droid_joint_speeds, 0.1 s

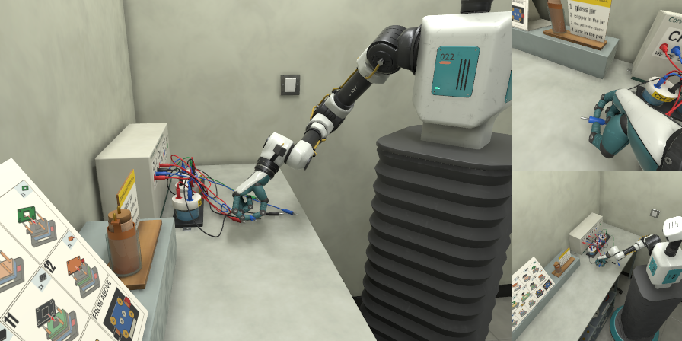R joints -30 45 119 16 -44 77, 363 -361 60, 24 40 -88, 81 -59 -5, 0, tips 17 35 106, 22 56 108, 7 44 62, -10 41 56, -22 42 51. Torso joints 452. Base. Camera 1002 259 512, -69 -65 -33, -69 73 0

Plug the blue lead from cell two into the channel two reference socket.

[0.39, -0.48, 0.12, -0.13, -1.18, 0.45, 1.00, 0.000, 0.000, 0.000, 0.000, 0.000, 0.000, 0.000, 0.000, 0.000, 0.000, 0.000, 0.000, 0.000, 0.000, 0.000, 0.000, 0.000, 0.000, 0.00]
